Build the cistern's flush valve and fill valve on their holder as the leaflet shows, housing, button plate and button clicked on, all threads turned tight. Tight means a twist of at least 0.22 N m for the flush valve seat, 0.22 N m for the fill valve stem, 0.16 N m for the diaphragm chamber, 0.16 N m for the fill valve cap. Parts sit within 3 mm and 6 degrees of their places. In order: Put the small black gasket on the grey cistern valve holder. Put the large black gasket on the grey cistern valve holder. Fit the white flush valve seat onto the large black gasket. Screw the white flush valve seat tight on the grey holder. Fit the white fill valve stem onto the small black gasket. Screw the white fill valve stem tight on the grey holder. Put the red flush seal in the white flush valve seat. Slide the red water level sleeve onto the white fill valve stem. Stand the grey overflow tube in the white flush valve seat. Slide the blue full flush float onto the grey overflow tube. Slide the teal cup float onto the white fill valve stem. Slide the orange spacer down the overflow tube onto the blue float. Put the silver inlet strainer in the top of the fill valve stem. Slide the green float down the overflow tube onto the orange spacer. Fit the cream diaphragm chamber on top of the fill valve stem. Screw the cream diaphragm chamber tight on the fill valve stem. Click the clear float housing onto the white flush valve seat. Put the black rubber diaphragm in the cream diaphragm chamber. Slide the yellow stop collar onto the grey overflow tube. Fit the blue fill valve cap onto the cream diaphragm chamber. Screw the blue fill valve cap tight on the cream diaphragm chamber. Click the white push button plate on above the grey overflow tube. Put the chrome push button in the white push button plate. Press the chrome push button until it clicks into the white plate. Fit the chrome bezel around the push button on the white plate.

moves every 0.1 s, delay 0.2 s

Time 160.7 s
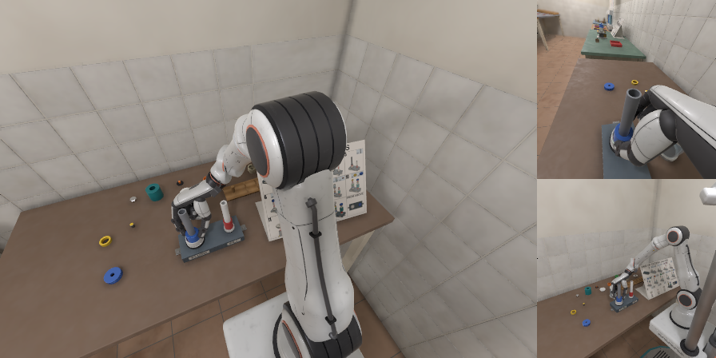C545 R436662346494591458401499512023t522536676i522595678m509564589r486561579l469560572e509539305

Rt500498500i500502500
Rt500498500i500502500
Rt500494500i500506500m500499503r500499502l500499502
Ri500506500m500499508r500496504
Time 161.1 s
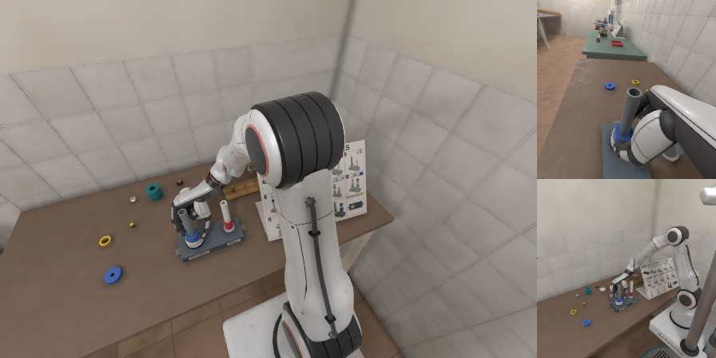C545 R436662346494590458401499511026t522533677i522597678m509564589r486561579l469560572e509539305

Ri500505500m500497510r500498508l501497507
Rt499498500m500499510r500499506l502496506
R501493500i499502500m499500508r500500504l501498507
R501478500r500500503l501500505
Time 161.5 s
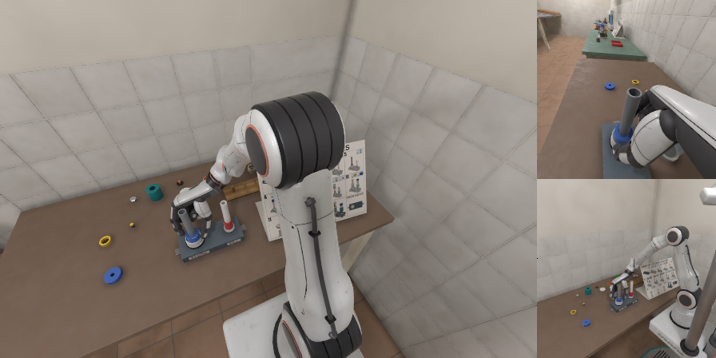C545 R436662346494591458401499511033t522528677i522604678m509561598r486558586l469557577e509539305

R501461500r500500503l500501504
R500448499m500500501r500500503l500500502
R500441500500500500500r500500503
R499438501r500500503
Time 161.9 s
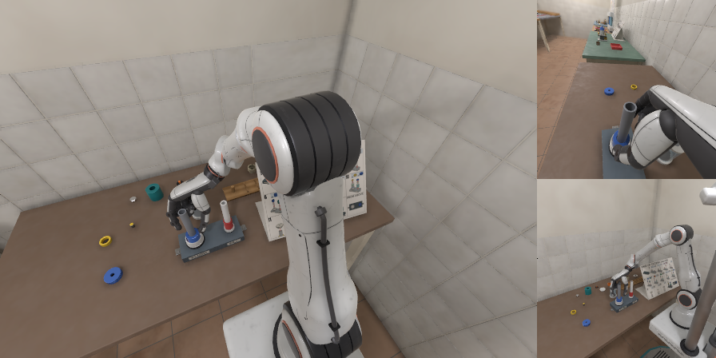C545 R436651346494591458401498512035t521527677i521606678m508561604r486557590l470556584e511537301

R493443507500501500500t500495500i500505500
R479456521500502499500t500494500i500506500
R466474534500503499500
R460493541501503499500
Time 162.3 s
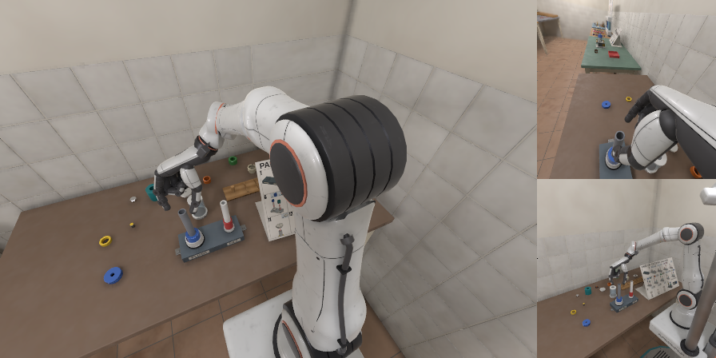C545 R433626349493591460401498513039t521525677i521609678m509561605r486557594l469556584e516533290

R457505542501503500500
R457513542502504501500
R458517541502505501500
R460520541503505501500
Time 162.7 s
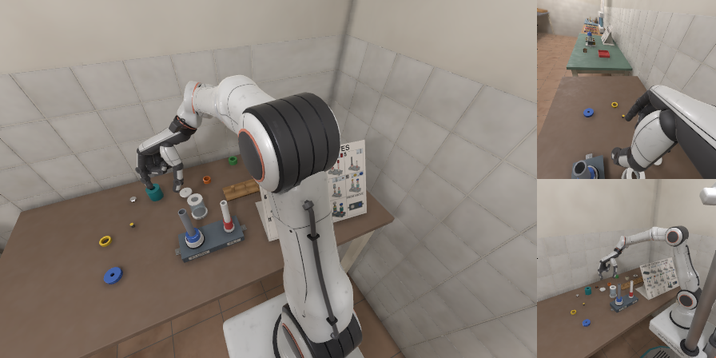C545 R416624366494592461401500517044t521522677i521612678m509561605r486557594l469556584e507539304

R460524540503504501500
R461527539503504501500
R462530538503504502500
R463534536503504502500
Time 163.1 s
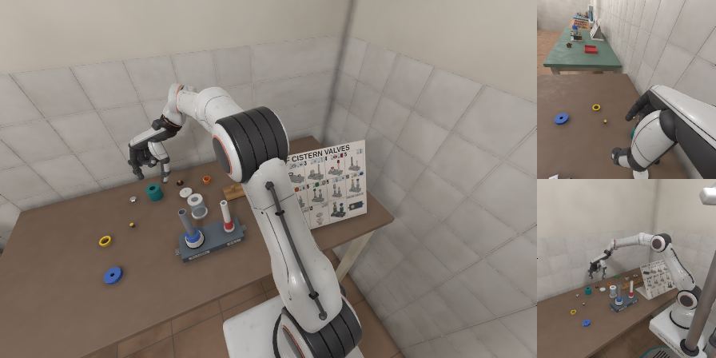C545 R398633384493593463402501522044t521522677i521612678m509561605r486557594l469556584e494552320

R467537532503505501500
R474539526503504501500
R482537519503503502500
R490532510
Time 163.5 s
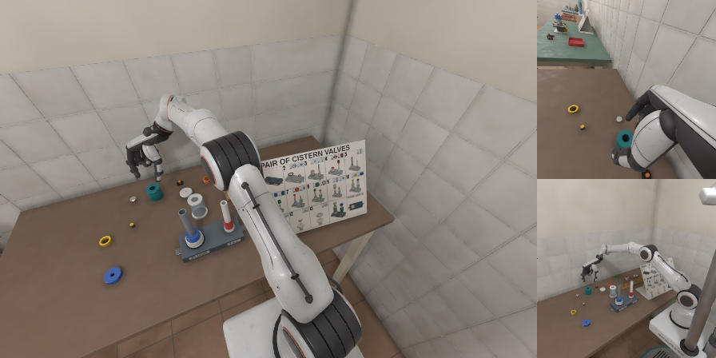C545 R383647398492593465404502527044t521522677i521612678m509561605r486557594l469556584e483571333

R497523503
R500512500501502501500
hold
hold
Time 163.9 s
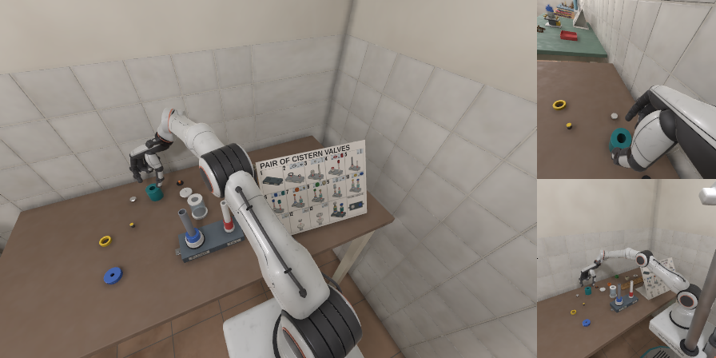C545 R378659402490594467404500528044t521522677i521612678m509561605r486557594l469556584e478582337

hold
R501508500
R501516501
R501519500
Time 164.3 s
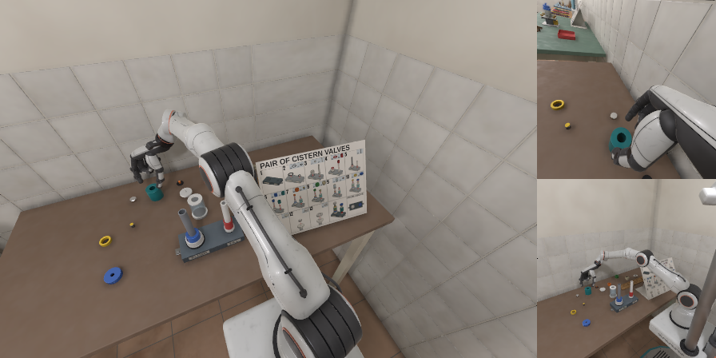C545 R378660403490594467404500530044t521522677i521612678m509561605r486557594l469556584e478582337

R502515500501500501500t500505500i500498500
R502510499t500507500i500495500
R502507499
R501503500t500505500i500496500
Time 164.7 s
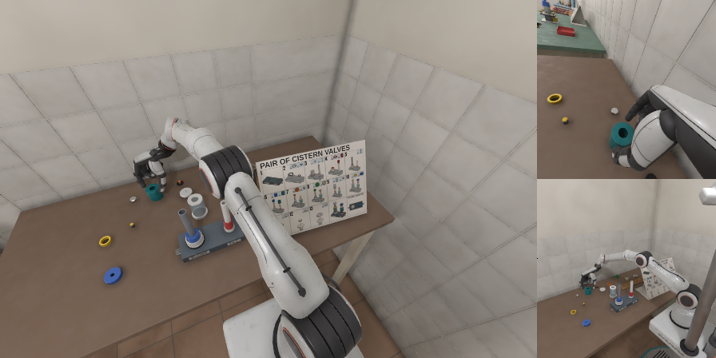C545 R378668403489594467404499529040t521524677i521611678m509561605r486557594l469556584e478584338

Rt500504500i500496500
Rt500504500i500496500
Rt500504500i500496500
Rt500504500i500496500
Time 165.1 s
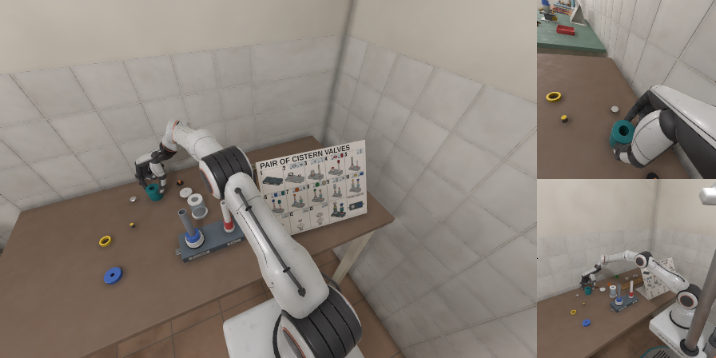C545 R378669403489594468404499530031t521531677i521605678m509561605r486557594l469556584e478585338

R501499499t500499500i500496500
R501496499t500502500i500498500
R502483499500499500500t501506499i501494499m500501497r500500497l501500498
R505467498500498500500t501511498i501492499m500500495r500500496l501501496
R515454493500497500500r500500496
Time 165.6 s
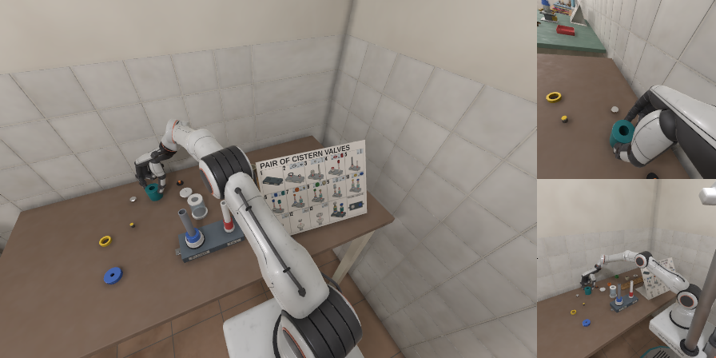C545 R378668403489594468404499529028t521532677i521603678m509561605r486557594l469556584e478584338

R527450486500495500500t501510498i501490498m500500495r500500496l501501496
R538452480500493500500m500500496r500500496l501501497
R545458477499491499500m500500496r500501496l501501497
R549464476499491499500m500500496r500501496l500501497
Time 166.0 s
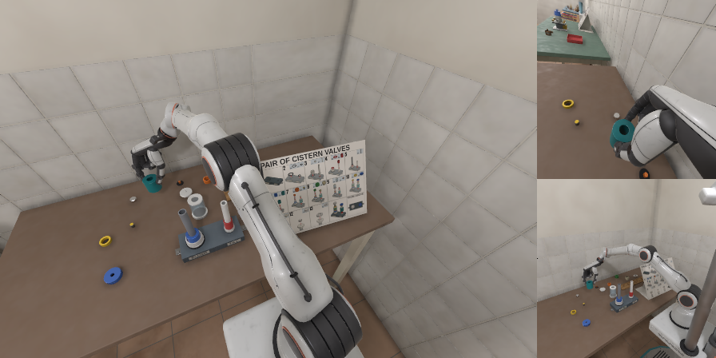C545 R386650399490594468403498524026t521534676i522602678m509562598r486557588l470557579e482573334

R551467475499491499500m500500496r500501496l500501497
R552470473498491499500m500500496r499501496l500501497
R553472473498491499500m500501497r499501497l500501497
R554475472498490498500
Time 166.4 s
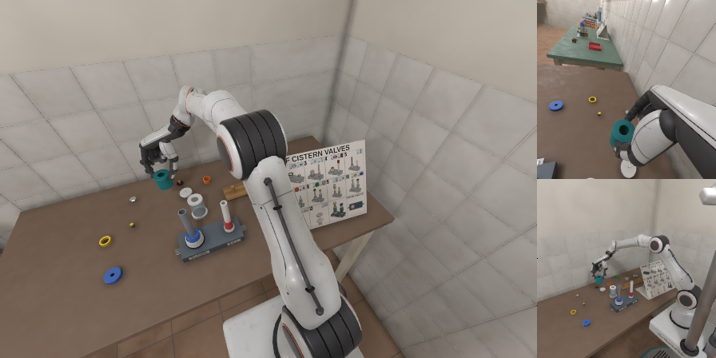C545 R407635388493595468401497512027t521534676i522602678m509562593r486558583l470558575e494555325

R554476472498490498500m500502498r500502498
R555478472498490498500
R555480472498490498500
R556482471498490498500
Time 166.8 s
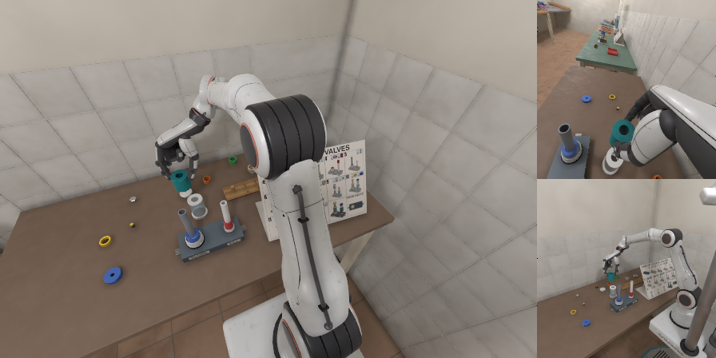C545 R430624377497595468400497500028t521534676i522602678m509564590r486560580l469559573e506544313

R555485471498490499500
R551490473498490498500
R545495476498491498500
R531505484498493498500
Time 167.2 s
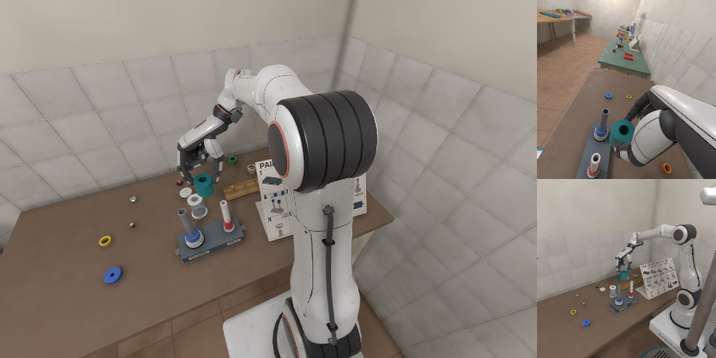C545 R453618365501595468401497486028t521534676i522602678m509564589r486560580l469559572e515536301

R517514492498495498500
R507512497
R503505499
hold
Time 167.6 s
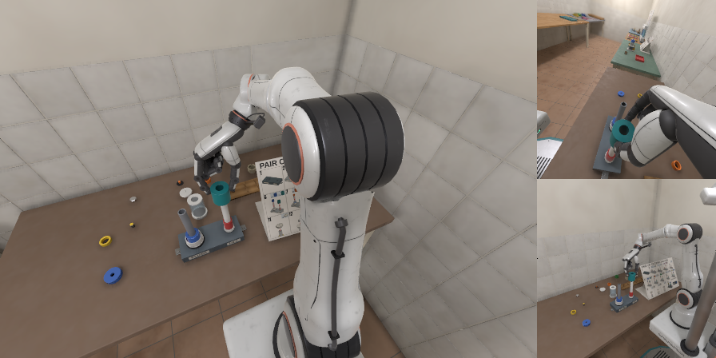C545 R464621359505595468402498478028t521534676i522602678m509564589r486560580l469559572e519534296

hold
R500500499
R500502499499499499500
R500504498
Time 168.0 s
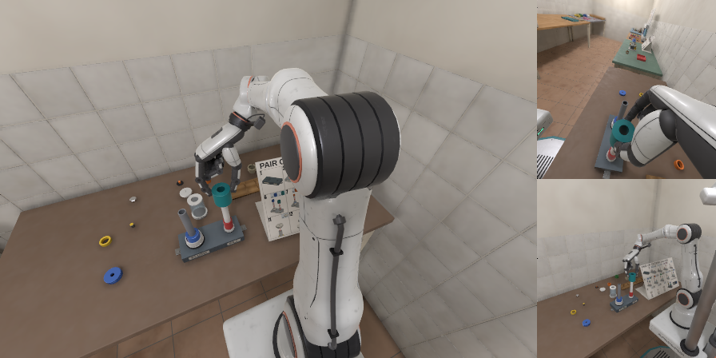C545 R465621359506594467402498478028t521534676i522602678m509564589r486560580l469559572e519535297

R500505498499500499500
R500505499
R500505499
R501505499
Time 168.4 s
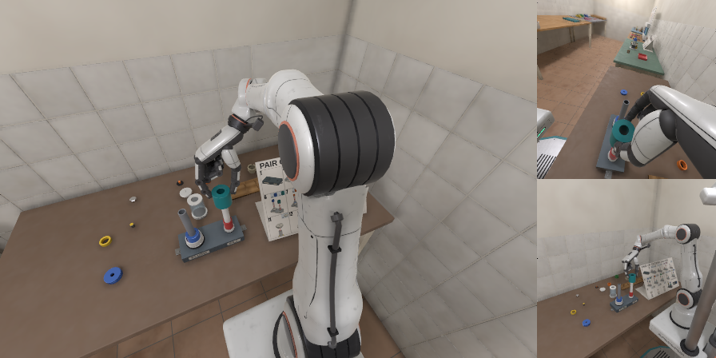C545 R465623359508594466403500477028t521534676i522602678m509564589r486560580l469559572e518535298

R501505499
R501505500
R501504500
R501502499
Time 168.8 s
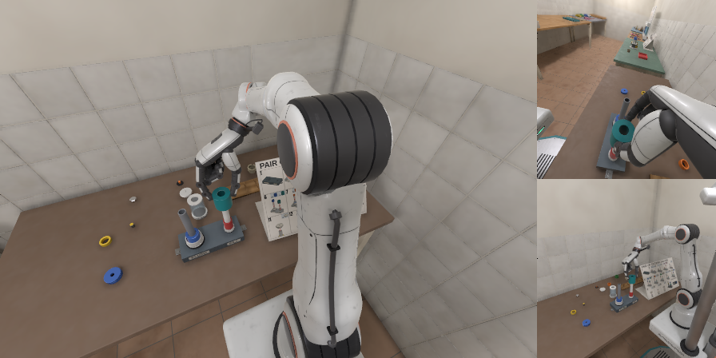C545 R464626359508594466403500477028t521534676i522602678m509564589r486560580l469559572e518535299

hold
hold
hold
R501513500
R501527500
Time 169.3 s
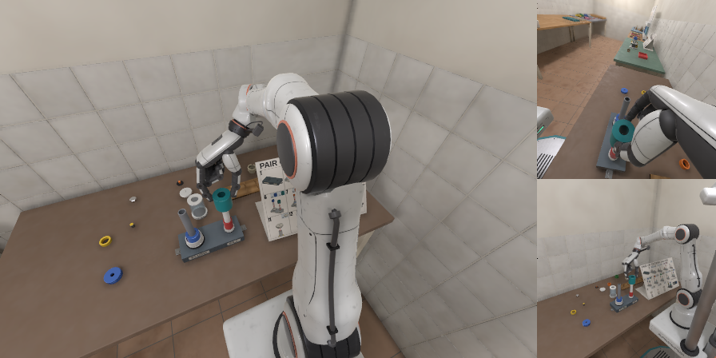C545 R464627359507594466403500477028t521534676i522602678m509564589r486560580l469559572e518536299

R501533499
R500531499
R501527499
R501521499501500501500
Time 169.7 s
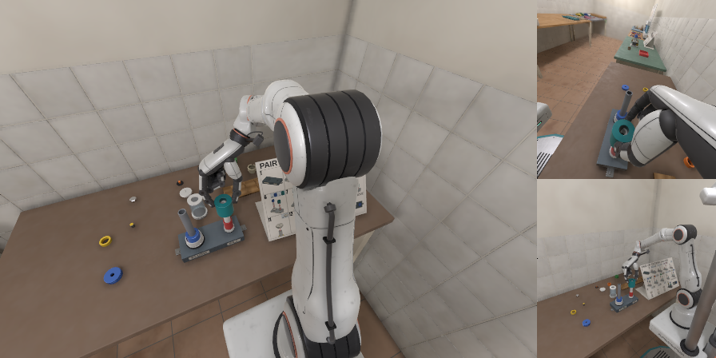C545 R465636359508594465403500477028t521534676i522602678m509564589r486560580l469559572e517537303

R501515499
R500511499t501508499i500493499
Rt500503500i500498500
R501501499501499500500t500499500i500501500
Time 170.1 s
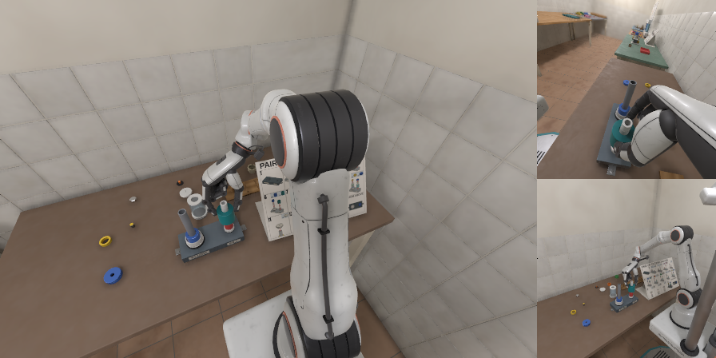C545 R464646359507594465403499477028t521534676i522602678m509564589r486560580l469559572e516539307

Rt500499500
Rt500498500i500501500
Rt500498500i500502500
Rt500493500i500506500m500499502r500499502l500499502
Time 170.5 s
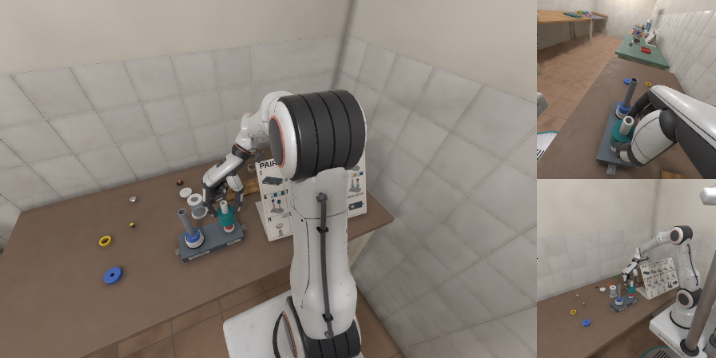C545 R464648359508594466403499477030t521532677i522604678m509564589r486560580l469559572e516539307

Rt500490500i500508500m500499508r500496504
Ri500505500m500497511r500498508l501497507
Rm500499510r500499506l501498504
Rm500500507r500500504l501497505
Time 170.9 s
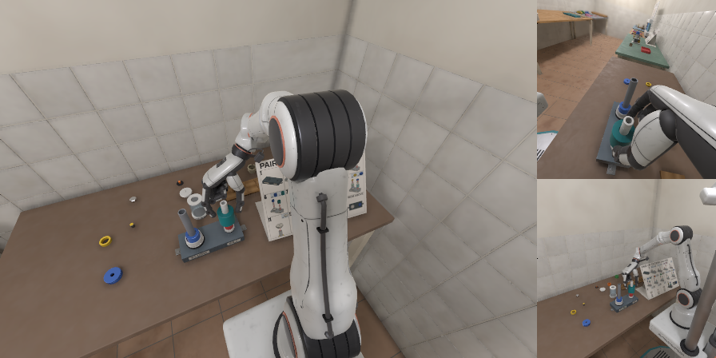C545 R464648359508594466403499477042t521524677i522611678m509563595r486557583l469558575e516539307

R501491500m500501504r500500503l501498504
R501476500m500500503r500500503
R498462504500502500500r500500503l501500502
R494452512499505500500r500500503l500501502
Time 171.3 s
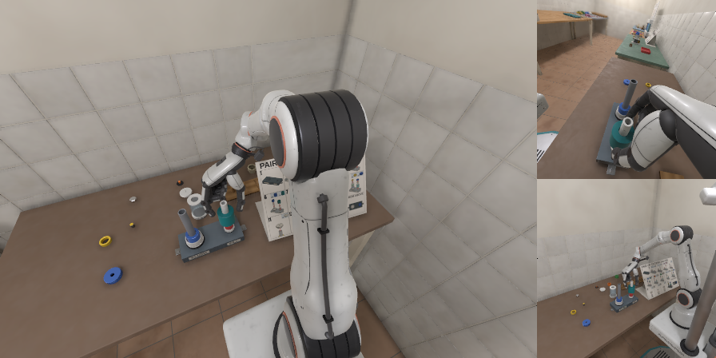C545 R465645359507594466403499476044t521521677i522611678m509562604r486557590l470554581e516539307

R487458527498509500500t500506500i500495500r500500503l500501502
R479479543498514500500i500490500
R474499554497516499500t500506500i500495500
R473512557498516500500t500505500i500495500
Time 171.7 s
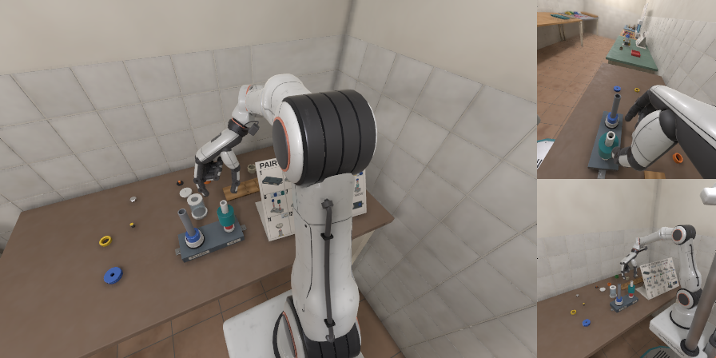C545 R460628367504594465401499487039t521524677i522608678m509562605r486557593l470555584e517537304

R473519555499516501500t500505500i500497500
R474524553500515501500t500501500i500499500
R474527551500515501500t500505499i500495499m500500498r500500498l500500499
R475531550500515501500t500501500i499499500m500501500r499500500l501500500
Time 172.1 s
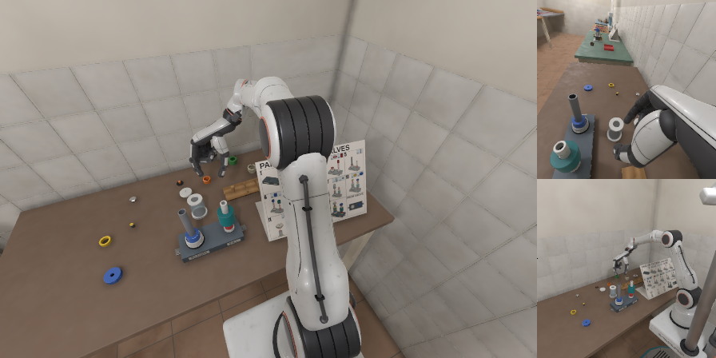C545 R448633391497592460400501510030t521531677i522602678m509562605r486557594l470555584e512547321

R476535549501515501500t501504499i500496499m500500499r500500499l500500499
R477539547501515502500t500499500i500500501m500500502r500500501l500500501
R479541541501514502500
R484544534502512502500
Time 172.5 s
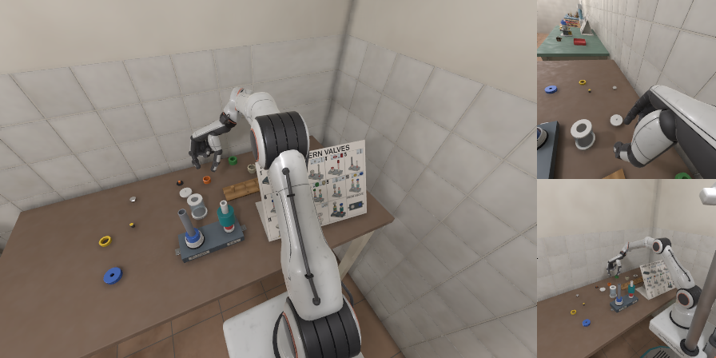C545 R436646412489590459404502530025t522534676i522599677m509562604r486557593l470555584e506562336

R489542523502509501500
R495535511502507501500
R498525503
R501512500
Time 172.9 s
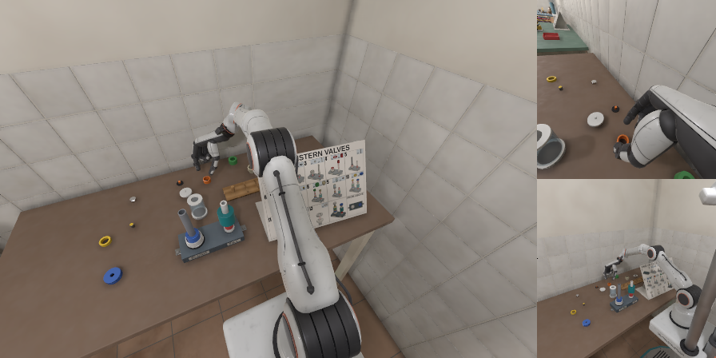C545 R429664425482590460410501543027t521532676i522601679m509561606r486557594l469555585e503577346

hold
hold
hold
hold
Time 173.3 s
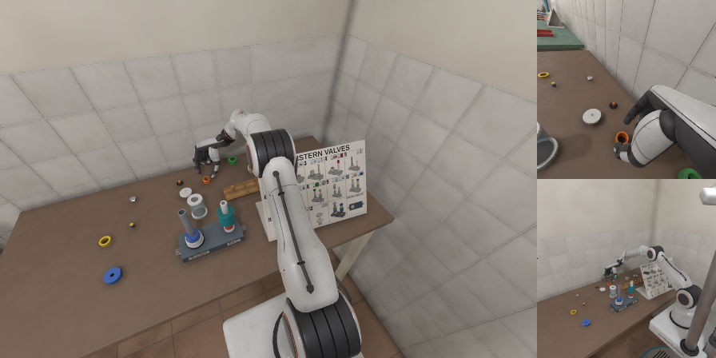C545 R429669426481590462411500545027t521532676i522601679m509561606r486557594l469555585e502578347

hold
R500500499
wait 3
R501506500
R501513500
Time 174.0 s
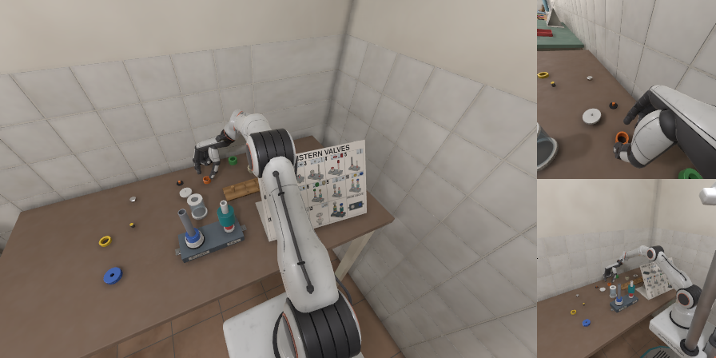C545 R429669426481590462411500545027t521532676i522601679m509561606r486557594l469555585e502578347

R501515499
R501512499t500502500i499495499
R501509499t500504500i499493499
R500506499
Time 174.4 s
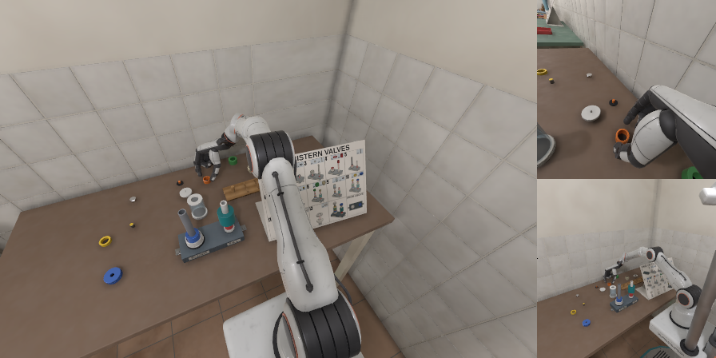C545 R429673426481590462411500545027t521532676i522601679m509561606r486557594l469555585e502580348

R500502499t500503500i500495500
Rt500503500i500496500
R501499500t500503500i500496500
Rt500504500i501495500
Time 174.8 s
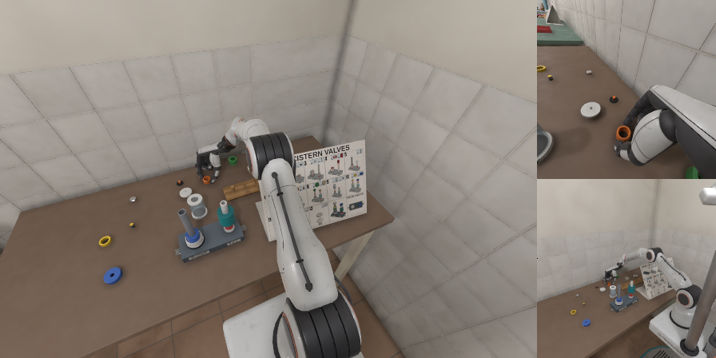C545 R429677426481590462411500545020t521536676i521594678m509561606r486557594l469555585e502581349

Rt500504500
Rt500501499i500498499m500500499
R501496499t500505499i500495498m500500497r500500497l501501498
R501483498t501509498i501491497m500499495r500500496l501501496
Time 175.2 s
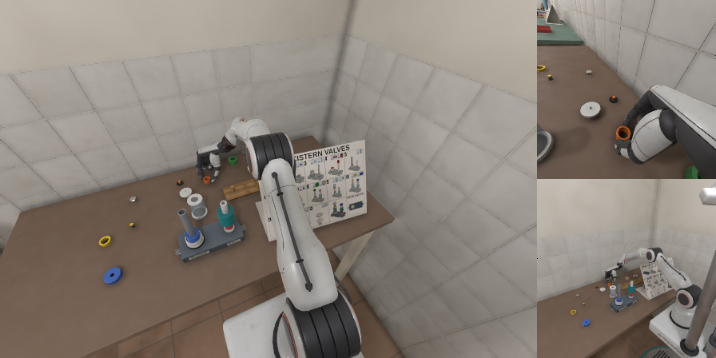C545 R429677426480590462411500545016t522539677i522591678m509562606r486557594l469555585e502582349

R501466496m500500495r500500496
R501452487t501510498m500500495r500500496l501501496
R502448474499500500500m500500495r500500496l501501497
R503448463m500500496r500501496l501501497
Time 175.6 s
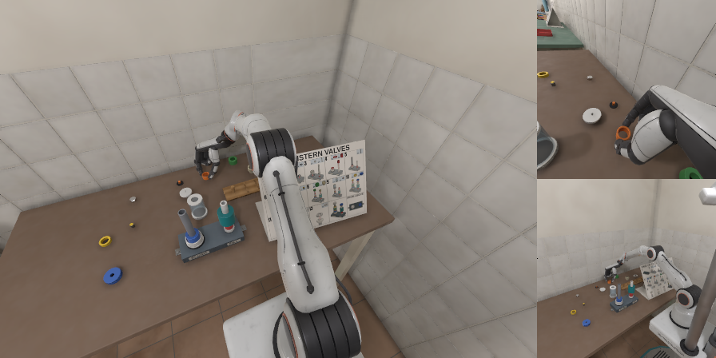C545 R429667425480591462411499545015t522539676i522589677m509562600r486557590l470556581e503577346

R504452455m500500496r500501496l500501497
R504457450m500500496r500501496l500501497
R505461447m500500496r499501496l500501497
R505464445m500501496r499501497l500501497
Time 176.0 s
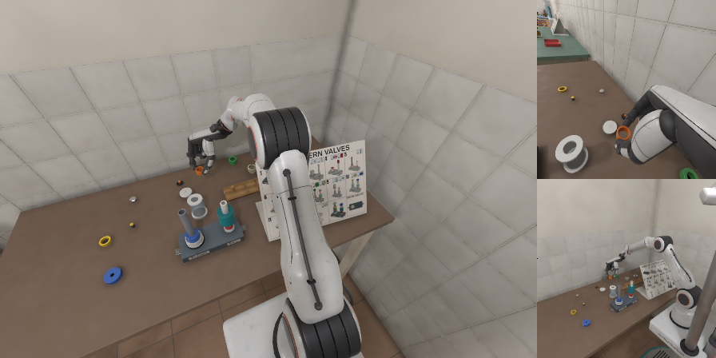C545 R430646408479591463411499546015t522539676i522589677m509562595r486558584l470558576e506557332

R505466442
R505470442m500502498r500502498l500501498
R505472441
R505474439
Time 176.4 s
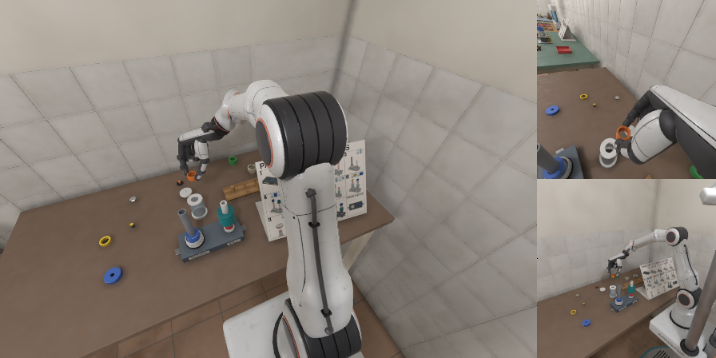C545 R433631385479591463411498546015t522539676i522590677m509563590r486559581l469559573e511541310

R506477439
R506483442
R505490448
R503503465
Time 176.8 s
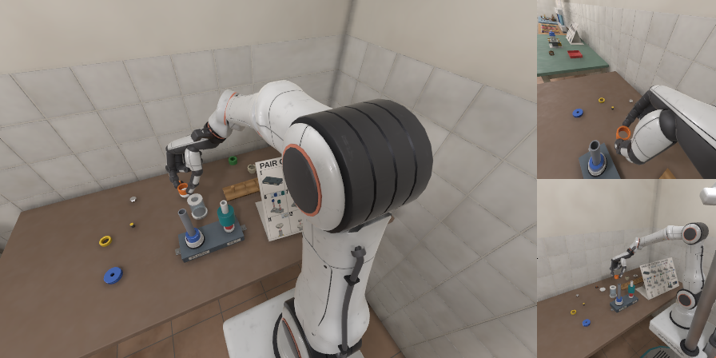C545 R435621359479591463411499546016t522539676i522590677m510564589r486560580l469560572e519532287

R502513482
R501512493
hold
R501499500500500500500
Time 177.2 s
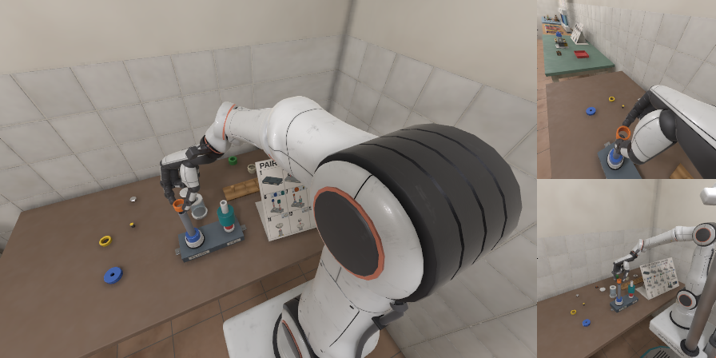C545 R436623347480590462411499546016t522539676i522590677m510564589r486560580l469560572e525531274

R501499500
hold
hold
R500502500
R500504500500500499500
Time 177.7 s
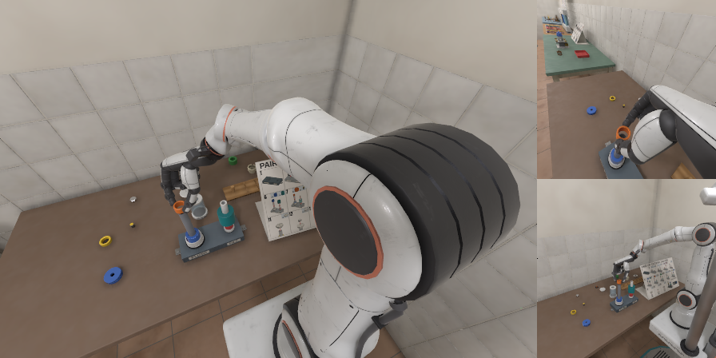C545 R436623346480590462411500546016t522539676i522590677m510564589r486560580l469560572e525531274

R501505499
R501505499
R501505499
R501505500
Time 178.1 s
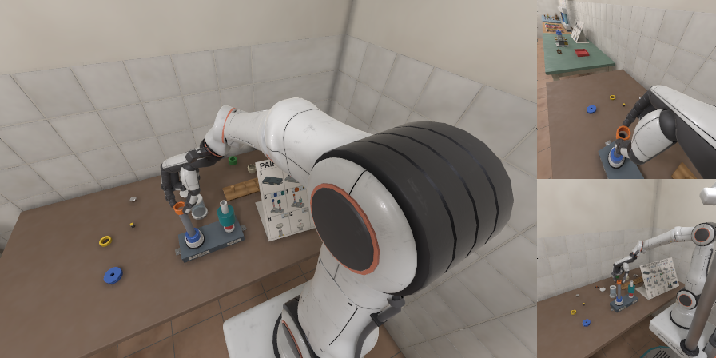C545 R436625346481590462411501546016t522539676i522590677m510564589r486560580l469560572e524531275

R501505500
R501505500
R501505500
R501503499
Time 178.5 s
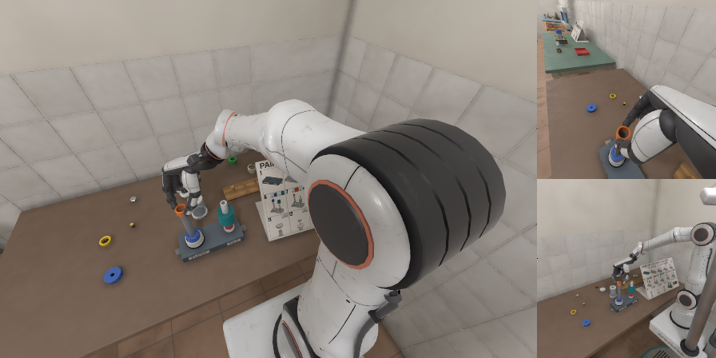C545 R436628346481590462411501546016t522539676i522590677m510564589r486560580l469560572e524531276

hold
hold
hold
R500513500
